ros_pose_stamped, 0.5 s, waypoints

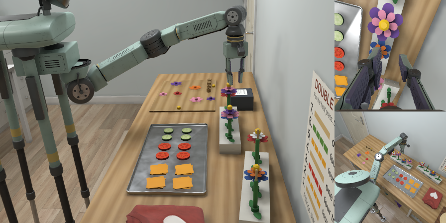R 863 -58 1043, 0 0 -100, 100 9 0, 29. Base. Camera 601 -1336 1479, -1 92 -40, 100 -2 -7
pose: {position: {x: 0.8633, y: -0.0585, z: 1.0429}, orientation: {x: -0.675, y: -0.737, z: 0.000, w: 0.000}}
gripper: {position: 0.0290}
base: {forward: 0.0000, left: 0.0000, turn_left: 0.000}

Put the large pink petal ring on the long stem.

pose: {position: {x: 0.8631, y: -0.0574, z: 1.0433}, orientation: {x: -0.676, y: -0.737, z: -0.001, w: 0.000}}
base: {forward: -0.0505, left: 0.0346, turn_left: 0.261}
